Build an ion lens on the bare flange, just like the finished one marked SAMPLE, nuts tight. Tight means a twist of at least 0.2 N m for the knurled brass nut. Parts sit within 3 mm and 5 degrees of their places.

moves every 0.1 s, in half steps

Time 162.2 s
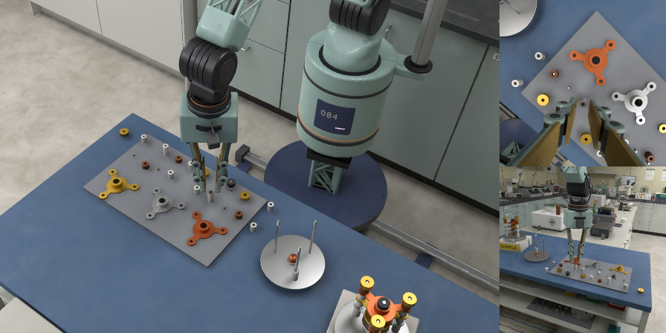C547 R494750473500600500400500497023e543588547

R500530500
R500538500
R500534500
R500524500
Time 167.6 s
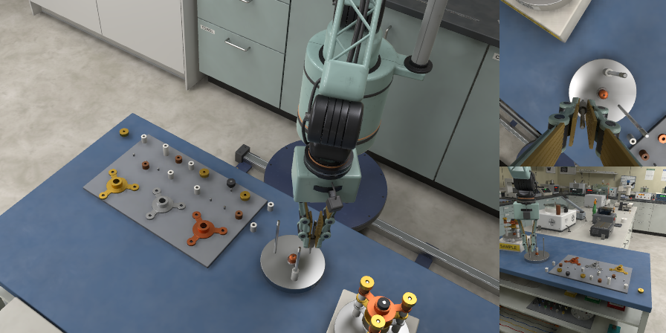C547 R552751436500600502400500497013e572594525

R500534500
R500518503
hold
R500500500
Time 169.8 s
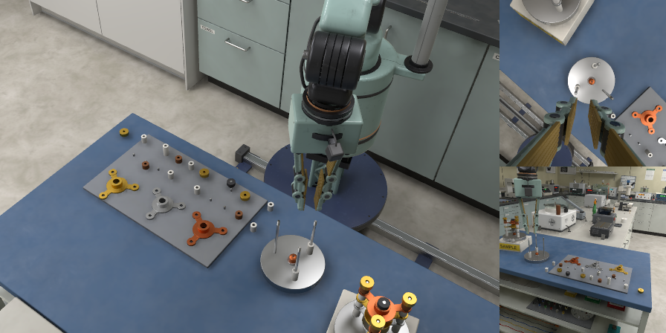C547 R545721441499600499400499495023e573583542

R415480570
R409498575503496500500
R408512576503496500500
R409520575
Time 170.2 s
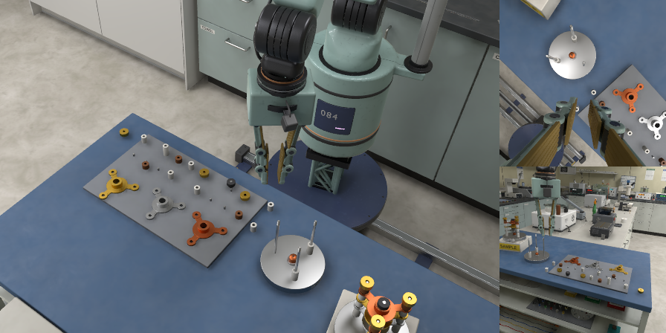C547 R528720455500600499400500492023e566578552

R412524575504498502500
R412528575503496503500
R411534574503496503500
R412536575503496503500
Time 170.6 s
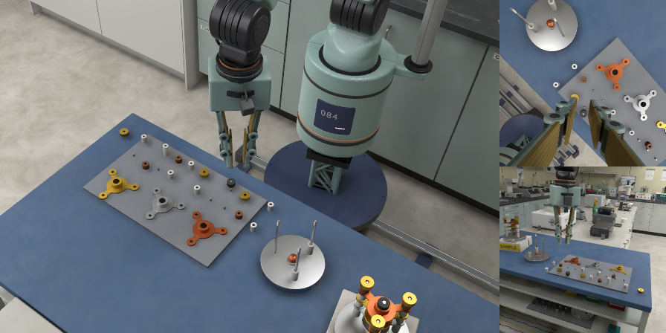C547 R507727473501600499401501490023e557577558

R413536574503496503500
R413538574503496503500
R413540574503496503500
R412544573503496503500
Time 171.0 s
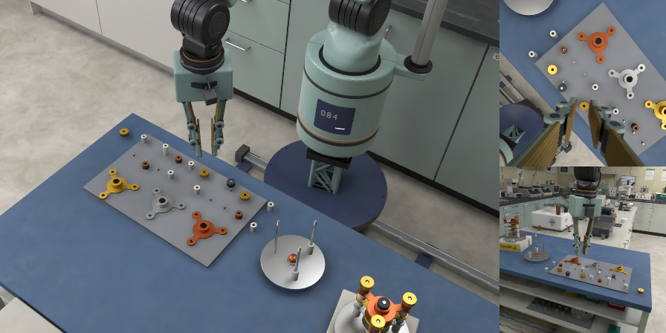C547 R488735489502600499401502487023e547578563

R415544573
R416546572502496506500
R418546570502496506500
R420546566
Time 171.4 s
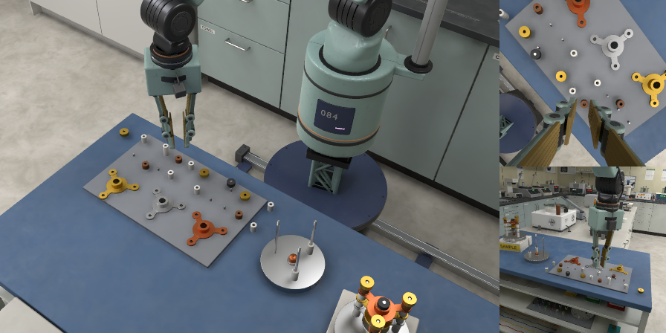C547 R470745504501600499401501484023e535581566

R437540552503498503500
R458528537
R477516519
hold
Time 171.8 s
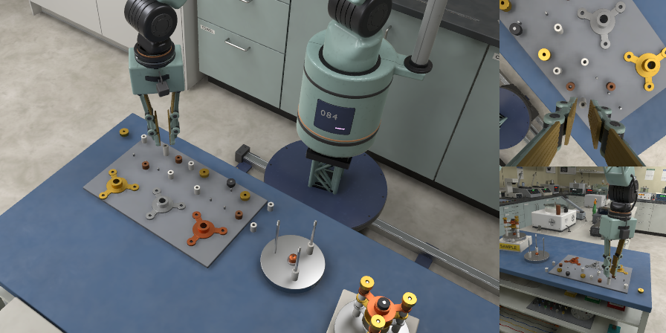C547 R462750511501600499401501483023e527585567

hold
hold
R500516500
R500530500
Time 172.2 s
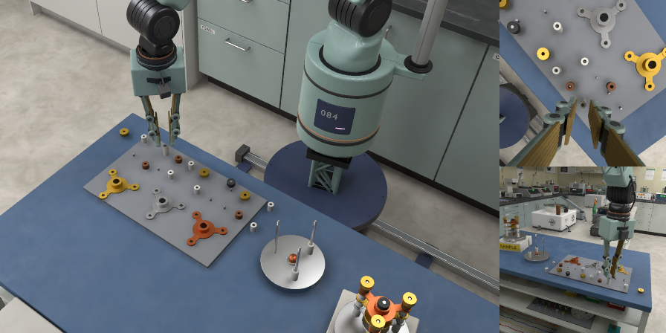C547 R462751511500600500401500483023e527585567

R500538500
R500534500
R500526500
R500516500
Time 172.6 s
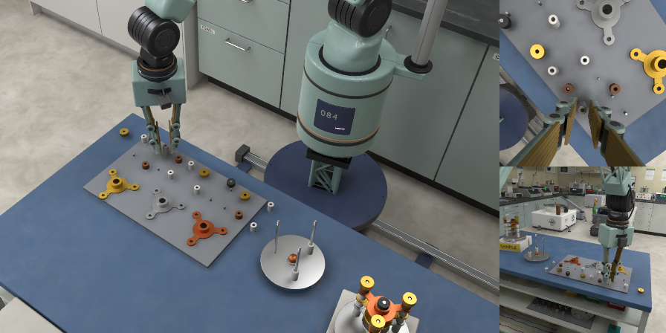C547 R462759511500600500401500483023e523588564

hold
hold
hold
R500500500500500500477
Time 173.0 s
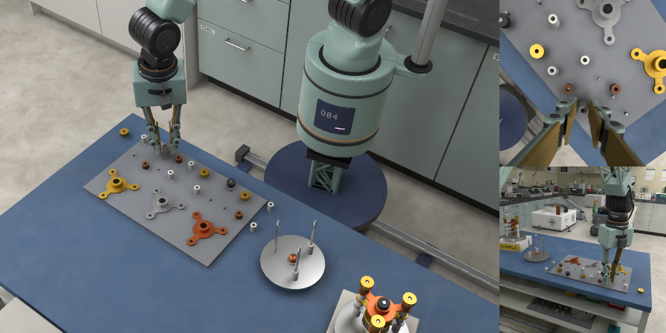C547 R462759511500600500401500483023e523588564

hold
hold
hold
hold
hold
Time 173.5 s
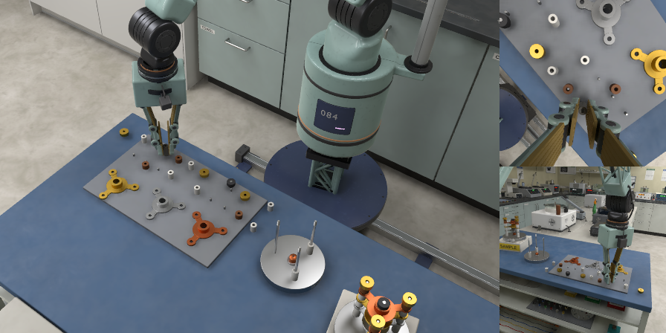C547 R462759511500600500401500483014e523588563

R500480500
R505460496
R522440477
R541436453
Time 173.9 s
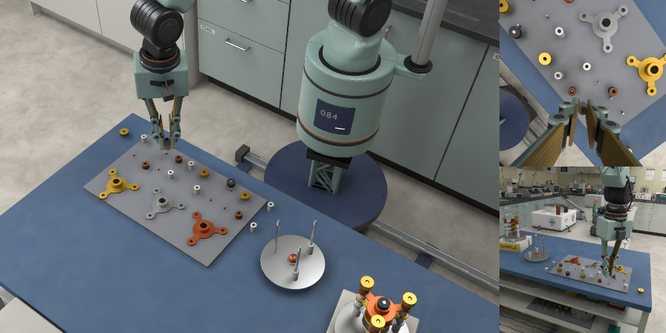C547 R465750508500600500401499484014e528585566

R562438433
R573448422
R576456416
R578458415
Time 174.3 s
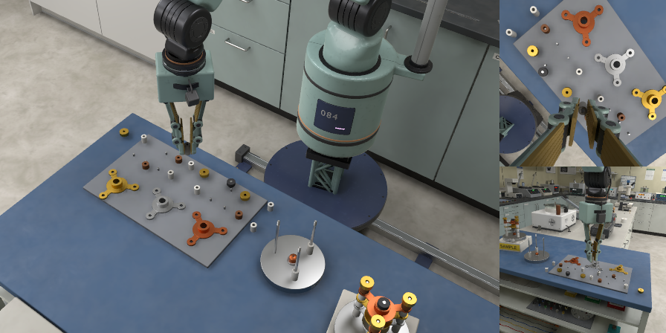C547 R481738491498600501401498484014e540581562

R578462415
R579466414
R579470411
R579470411
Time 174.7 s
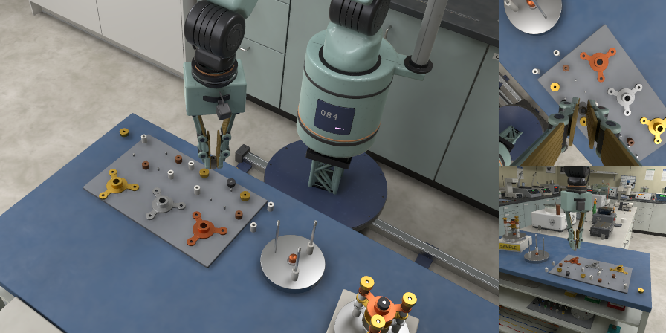C547 R498730472498600501401499484014e550580556

R581472412
R581476412
R581480410
R581484410
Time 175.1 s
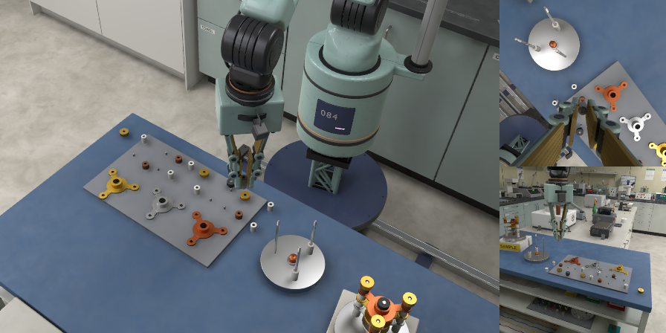C547 R515725453499600501401499484014e558583547

R582490411
R578498415
R562506431
R543512452
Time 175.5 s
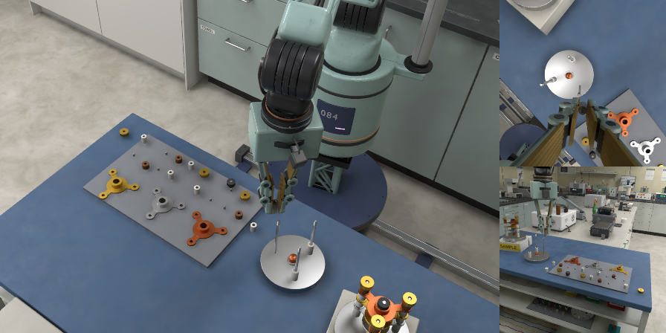C547 R530725437499600502401499483014e564587537

R521510475
hold
R498502501
hold
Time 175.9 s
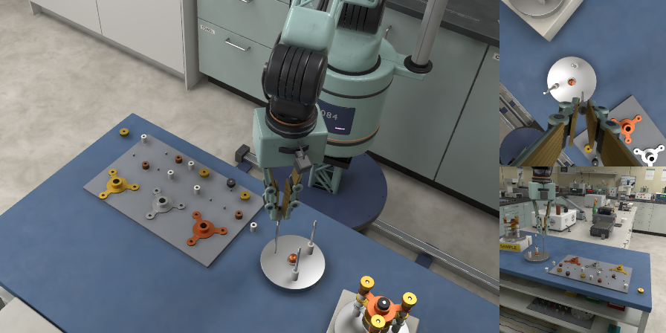C547 R532725435500600500401500483014e565588535

R500502500
R500506500
R500510500
R500510500
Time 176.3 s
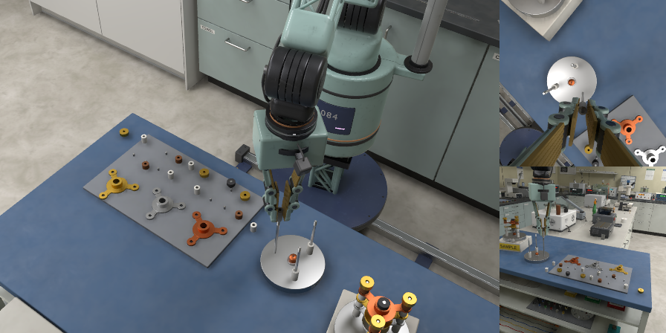C547 R532726435500600500401500483014e565589535

R500508500
R500510500
R500514500
hold
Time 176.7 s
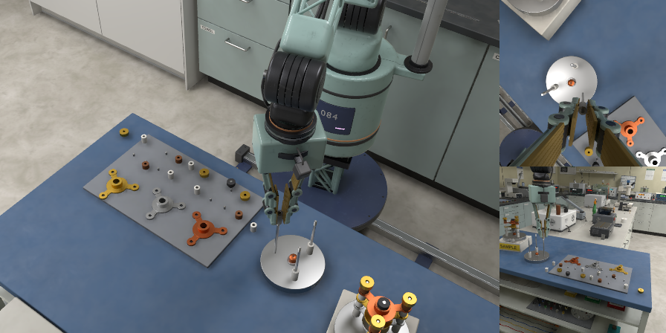C547 R532729435500600500401500483014e565589534

hold
hold
hold
R500534500
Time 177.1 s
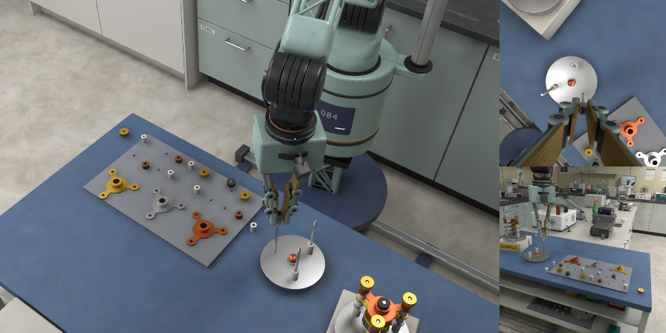C547 R532729435500600500401500483014e565589534

R500570500
R499596498
R500594500
R500582500
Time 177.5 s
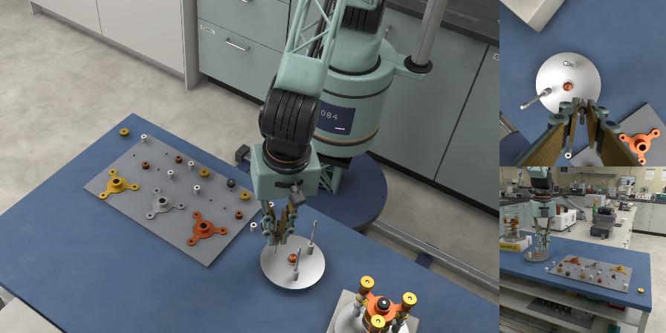C547 R532749435500600501401501483014e562595526

R501562502
R500534500
R500518500
hold
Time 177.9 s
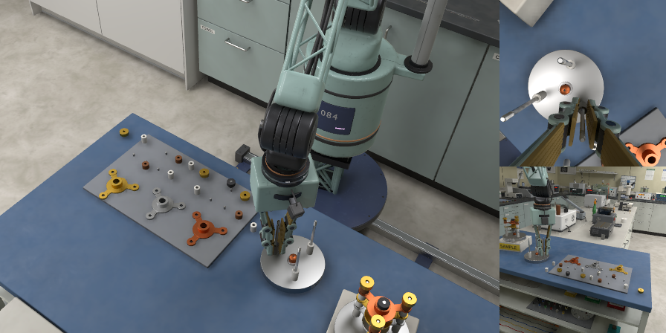C547 R532756435500600500401500483014e561599523

hold
R500500500500500500510
R500500500500500500509
hold
hold
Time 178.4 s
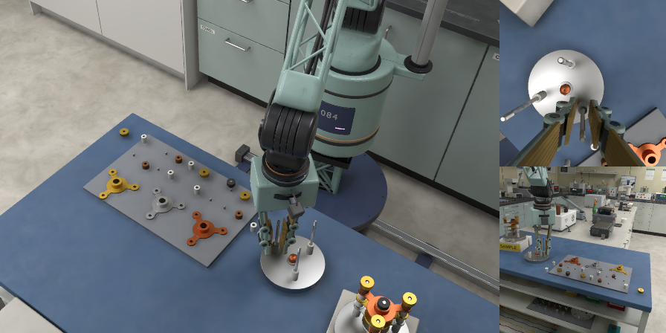C547 R532756435500600500401500483023e561598523

hold
hold
R500474500
R500444500
R501412502
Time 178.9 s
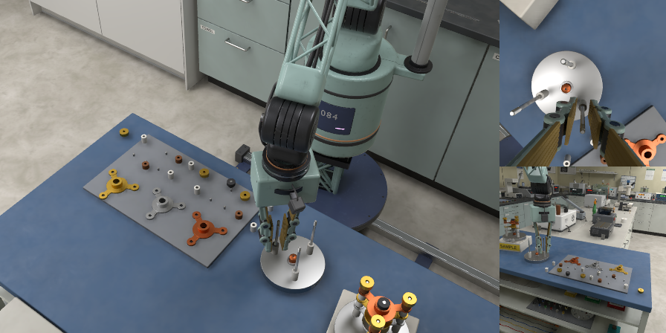C547 R532753435500600500401500483023e562596526

R498398501
R493392504503504500500
R481398508503508500513
R449436524502516499500
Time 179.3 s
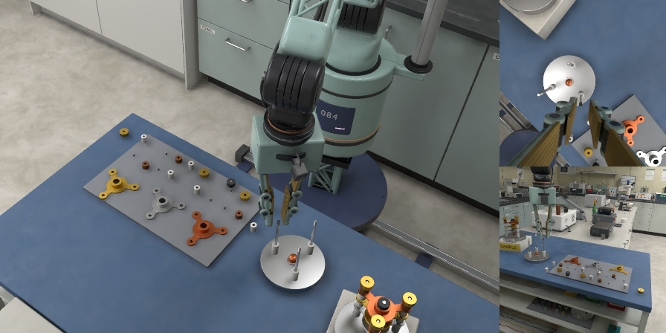C547 R530728436499600500401499486023e564588535

R417476540502524499500
R399512544502528499500
R400526546502530499500
R402534548501532502500
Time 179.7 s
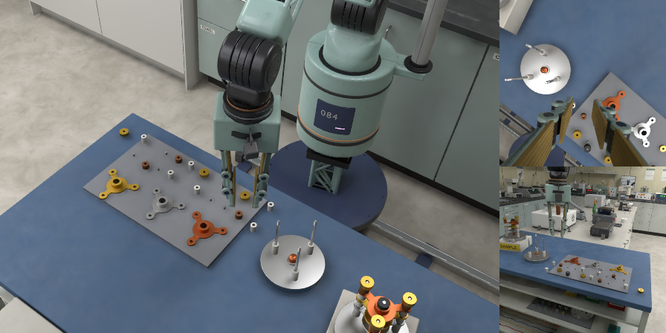C547 R514726444500600500400500503036e555588540

R402542548501534502500
R405544545501534502500
R405548545503532503500
R406548544501532504500
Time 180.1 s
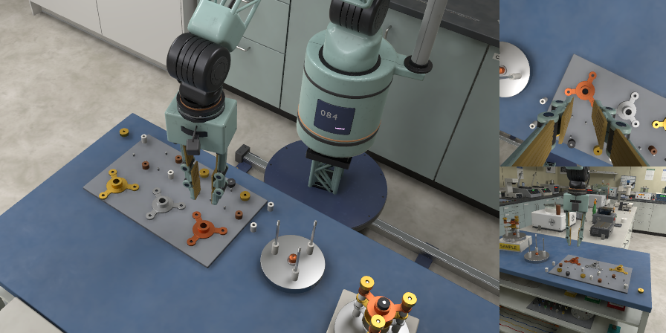C547 R490736455502600500405501531036e542592541

R406550544501530504500
R409552544501528504500
R415550539501526504500
R433540532500520503500
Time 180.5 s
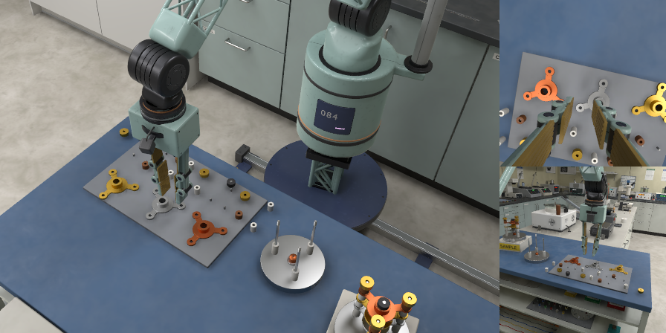C547 R473746463501600500413501549036e530597541

R453528521500512503500
R476514512501506504500
hold
hold
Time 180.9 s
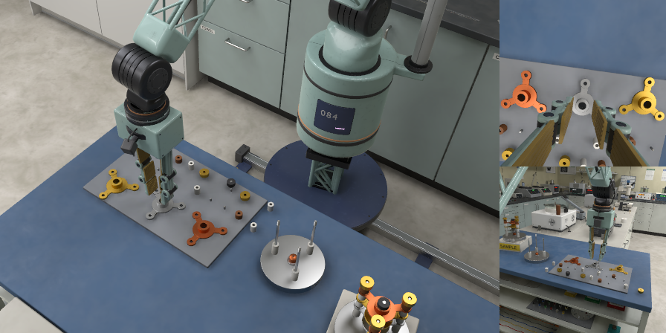C547 R464751467501600500417501556036e525600541

R500498500
R500502500
R500514500
R500528500
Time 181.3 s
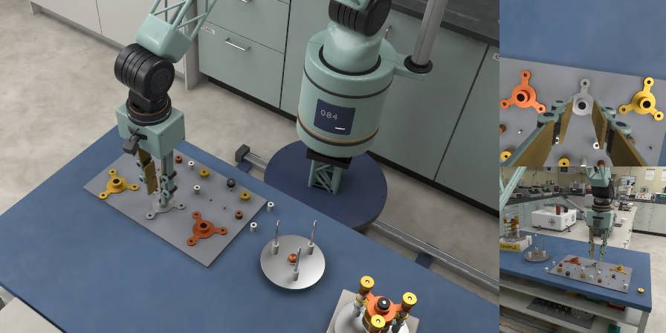C547 R464752467500600501417500556036e525600541

R499536498
R500534500
R500526500
R500516500
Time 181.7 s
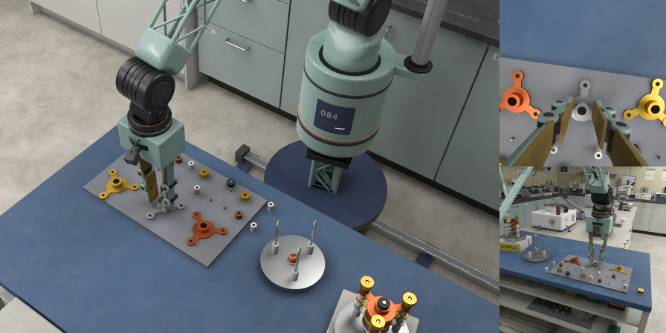C547 R464759467500600501417500556036e523603539

R500506500498500501500
hold
hold
R500500500500500500464
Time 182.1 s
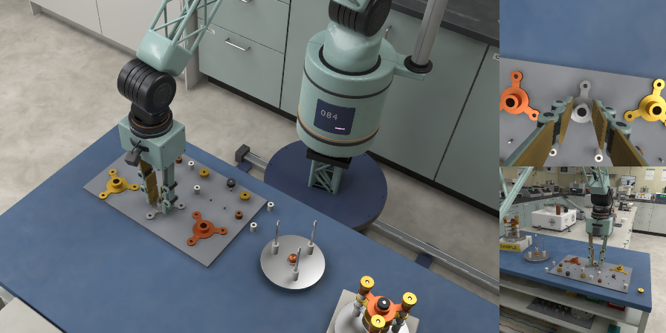C547 R464760467500600500417500556036e523603539

hold
hold
hold
hold
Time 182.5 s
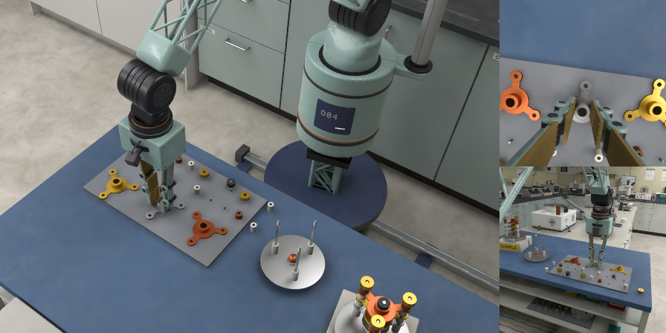C547 R464760467500600500417500556027e523603538

hold
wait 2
R500480500
R505458496500498500500
R525436487500492500500
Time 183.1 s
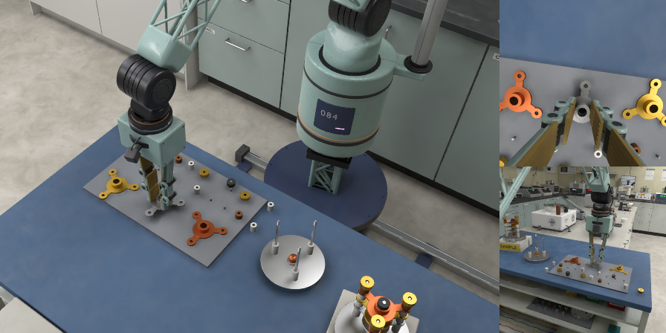C547 R464756467500600500417500556027e525601540

R551432474500486500500
R575432462502482499500
R587440454502480499500
R594450451502478499500
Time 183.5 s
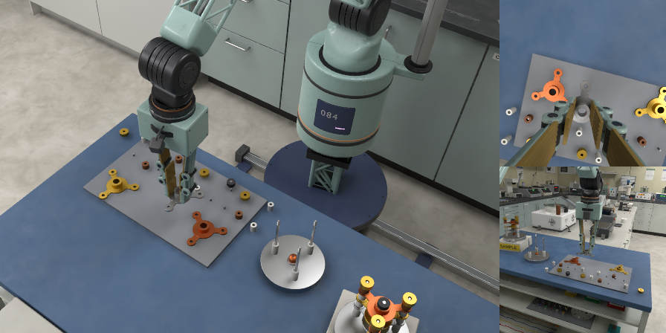C547 R479742459499600500411499545027e536594541

R597454451500476497500
R597456448500474497500
R597460448500474497500
R600464448500474497500
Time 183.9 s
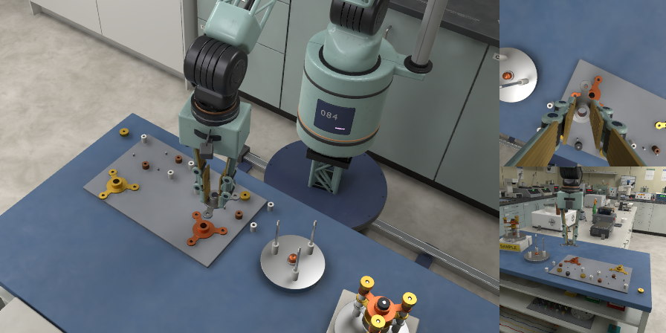C547 R500732448498600501404498527027e549590539

R600468448499474496500
R602472447499476496500
R600476446499478496500
R602484447499478498500
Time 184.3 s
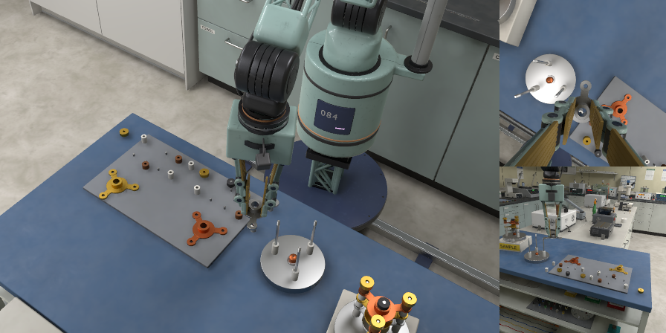C547 R519727438499600501401499511027e561589535

R597494448499480498500
R579504458497484497500
R554510471499490496500
R527508488
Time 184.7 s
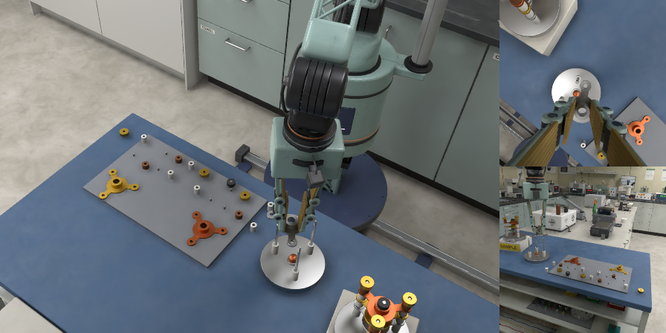C547 R539726428498600501400498497027e569591530

R507504496497498497500
hold
hold
R504500502
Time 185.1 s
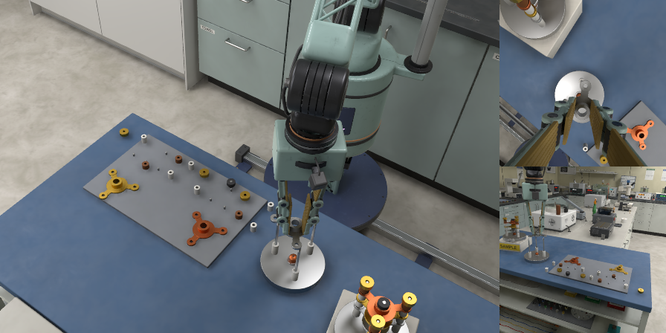C547 R540727428500600500400500496027e568591530

R510502502
R510504502
R507506502
R503506500
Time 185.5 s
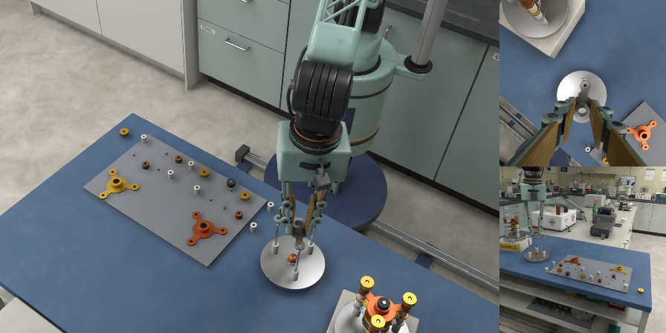C547 R542728428499600500400499496027e569591531

R500506500
R498510501
R498512501
R500508500
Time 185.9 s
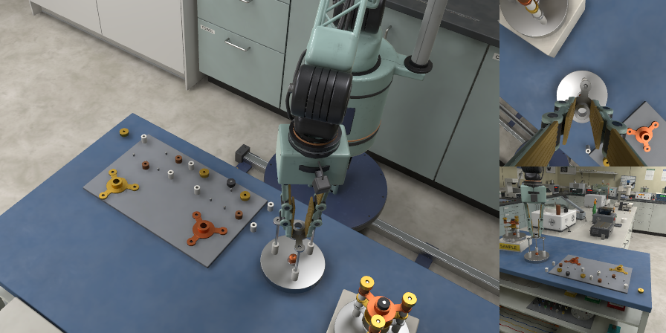C547 R542730428500600500400500496027e569591530

hold
hold
R500500500
R500504500
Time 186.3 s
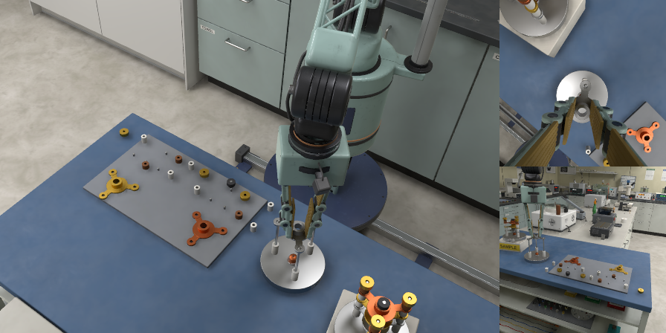C547 R542730428500600500400500496027e569591530

R500522500
R500544500
R500564500
R500566500
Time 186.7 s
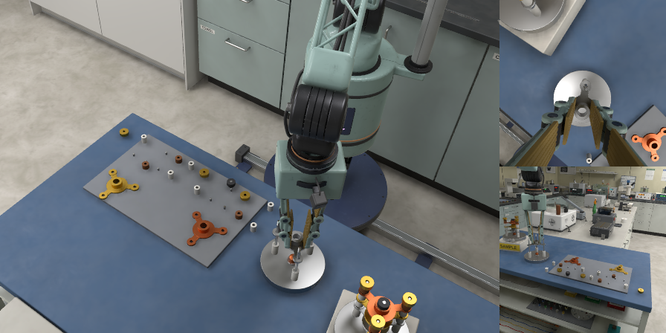C547 R542741428500600500400500496027e568594526

R500554500
R500540500
R501522502
R500512500
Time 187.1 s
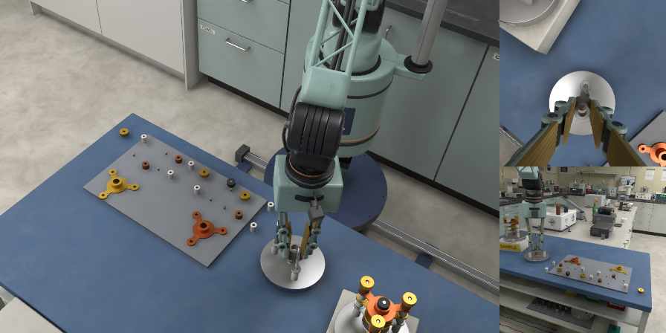C547 R542749428500600500400500496027e567598522

hold
hold
R500502500500500500510
R500502500500500500508
hold
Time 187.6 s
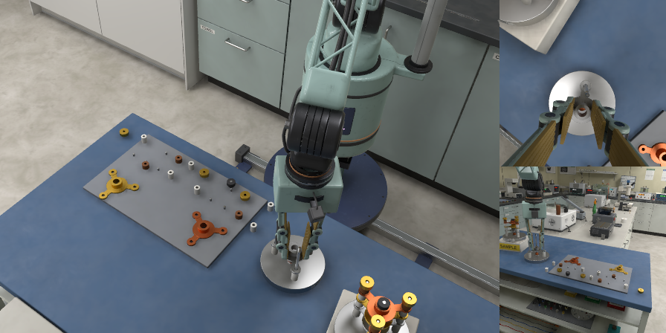C547 R542749428500600500400500496033e567598522

hold
hold
hold
R500470500
R500436500
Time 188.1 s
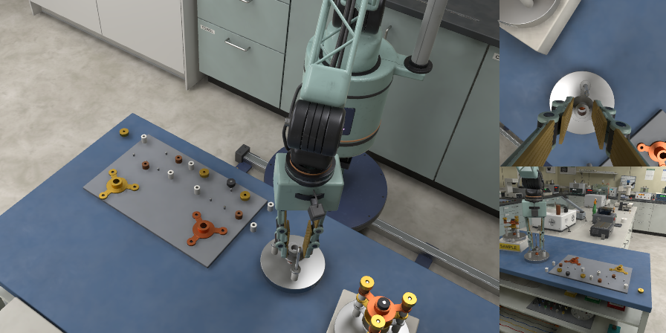C547 R542745428500600500400500496036e567597523

R500404503
R495396504
R473410527
R447432552502500499488
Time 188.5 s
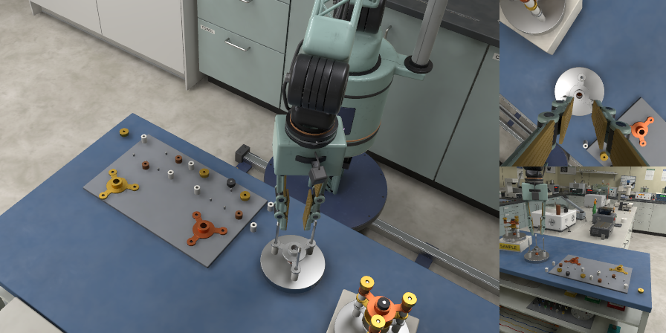C547 R540727430499600499400499496036e569589533

R425460570
R417478579
R415492583
R415498583
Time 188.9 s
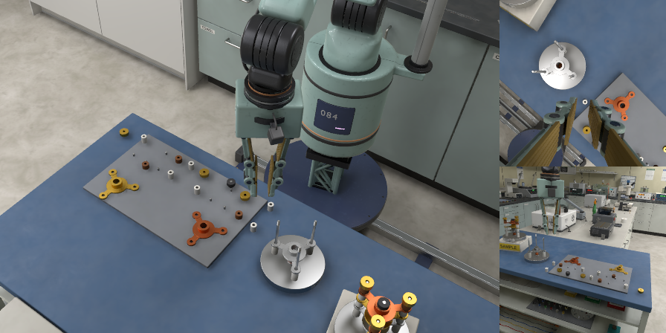C547 R523721447501600498400501496024e562583546

R417504582
R417508582
R417510582
R415512583
